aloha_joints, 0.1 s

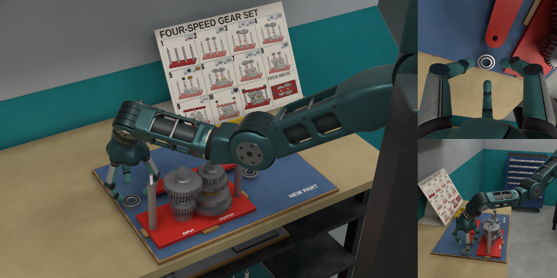R joints -69 45 47 -32 -68 -125, 333 519 63, 0 -1 -100, -94 -35 1, 55, tips 0 -36 153, 31 18 152, -31 18 152. Torso joints 758. Base. Camera -778 336 989, 82 0 -58, 2 -100 2
[-1.210, 0.792, 0.826, -0.552, -1.185, -2.190, 0.37, 0.000, -0.036, 0.153, 0.031, 0.018, 0.152, -0.031, 0.018, 0.152, 0.758, 0.000, 0.000, 0.000]

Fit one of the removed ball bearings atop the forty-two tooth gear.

[-1.210, 0.788, 0.818, -0.558, -1.169, -2.178, 0.38, 0.000, -0.037, 0.153, 0.031, 0.018, 0.152, -0.031, 0.018, 0.153, 0.758, 0.000, 0.000, 0.000]
